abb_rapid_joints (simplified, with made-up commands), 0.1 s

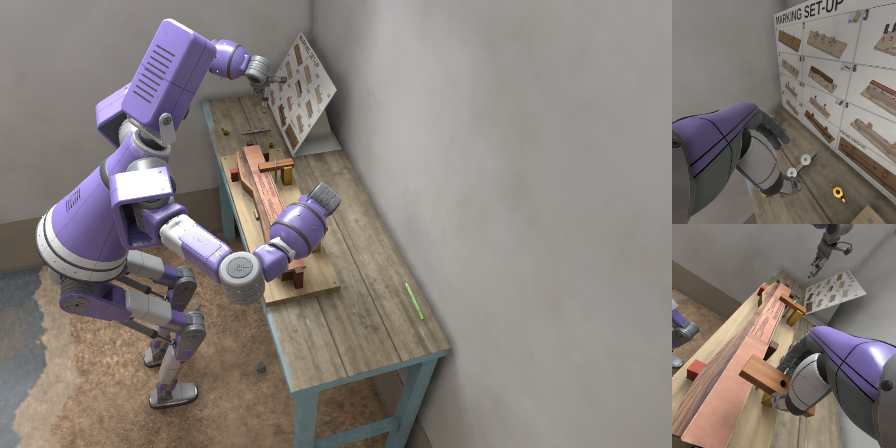R joints 122 65 -83 104 118 -71 -48, 474 -200 948, 0 0 -100, 10 100 0, 25, tips 15 26 124, 23 66 125, 6 66 125, -10 43 56. L joints 151 66 -119 107 66 -100 112, 504 411 949, 0 -1 -100, -24 -97 0, 50, tips 15 -14 125, 24 -79 125, 7 -79 125, -10 -40 66. Torso joints 340. Base. Camera 109 -1254 2107, 28 64 -72, 94 -33 7
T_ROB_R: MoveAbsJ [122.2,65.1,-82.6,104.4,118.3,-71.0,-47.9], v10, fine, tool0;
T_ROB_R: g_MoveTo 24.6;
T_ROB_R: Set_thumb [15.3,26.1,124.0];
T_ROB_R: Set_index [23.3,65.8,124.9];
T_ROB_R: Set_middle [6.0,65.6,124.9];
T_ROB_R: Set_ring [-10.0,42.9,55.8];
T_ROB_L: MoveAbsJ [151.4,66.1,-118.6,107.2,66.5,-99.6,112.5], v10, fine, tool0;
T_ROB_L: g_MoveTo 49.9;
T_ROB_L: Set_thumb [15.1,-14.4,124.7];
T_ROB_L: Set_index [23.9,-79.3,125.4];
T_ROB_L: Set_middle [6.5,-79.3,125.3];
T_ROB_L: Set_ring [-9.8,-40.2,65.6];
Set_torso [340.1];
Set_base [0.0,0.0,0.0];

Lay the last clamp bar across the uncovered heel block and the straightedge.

T_ROB_R: MoveAbsJ [121.2,60.2,-82.3,103.8,117.8,-70.6,-48.2], v300, fine, tool0;
T_ROB_R: g_MoveTo 9.9;
T_ROB_R: Set_thumb [17.0,47.9,117.1];
T_ROB_R: Set_index [22.7,55.1,122.0];
T_ROB_R: Set_middle [6.2,55.7,121.1];
T_ROB_R: Set_ring [-9.9,42.9,55.7];
T_ROB_L: MoveAbsJ [148.4,71.4,-117.7,103.5,61.3,-93.6,103.3], v300, fine, tool0;
T_ROB_L: g_MoveTo 49.8;
T_ROB_L: Set_thumb [15.1,-14.6,124.7];
T_ROB_L: Set_index [23.9,-79.4,125.4];
T_ROB_L: Set_middle [6.5,-79.4,125.3];
T_ROB_L: Set_ring [-9.8,-40.4,65.2];
